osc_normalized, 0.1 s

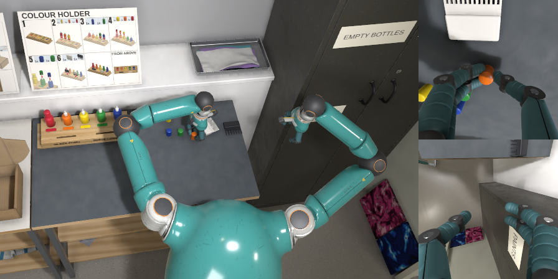R 451 -220 222, 25 6 -97, 94 22 25, 53, tips 0 -36 145, 12 34 147, -12 34 147. L 529 123 28, 3 7 -100, -86 -50 -6, 10, tips 0 14 144, 12 -13 146, -12 -15 146. Base. Camera -494 200 1526, 56 -8 -83, 3 -99 11

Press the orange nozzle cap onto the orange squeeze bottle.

[0.000, 0.000, 0.000, 0.000, 0.000, 0.000, 0.16, 0.000, 0.000, 0.000, 0.000, 0.000, 0.000, 0.000, 0.000, 0.000, 0.000, 0.000, 0.050, 0.000, 0.000, 0.000, 1.00, 0.000, 0.000, 0.000, 0.000, 0.000, 0.000, 0.000, 0.000, 0.000, 0.000, 0.000, 0.000]
